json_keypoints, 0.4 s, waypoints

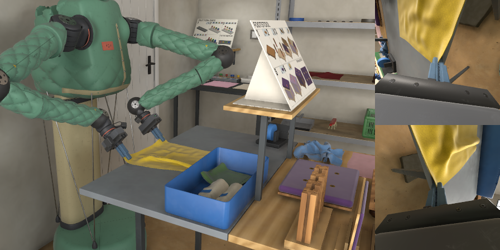R 436 -286 817, 70 0 -71, 71 -1 70, 2. L 437 -17 818, 70 0 -71, -71 0 -70, 2. Base. Camera 1311 -1423 1385, -44 85 -28, 88 47 2
{"right": {"points": [351.6, -285.7, 902.4, 428.4, -286.1, 809.6, 444.0, -286.3, 825.0]}, "left": {"points": [352.7, -16.8, 903.1, 429.3, -16.9, 810.1, 444.9, -16.9, 825.5]}, "base": [0.0, 0.0, 0.000]}

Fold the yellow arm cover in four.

{"right": {"points": [381.5, -289.4, 935.3, 452.6, -290.1, 838.1, 468.5, -290.2, 852.0]}, "left": {"points": [383.5, -20.1, 936.8, 454.4, -20.4, 839.6, 469.6, -20.4, 852.6]}, "base": [-0.1, -0.1, 0.000]}
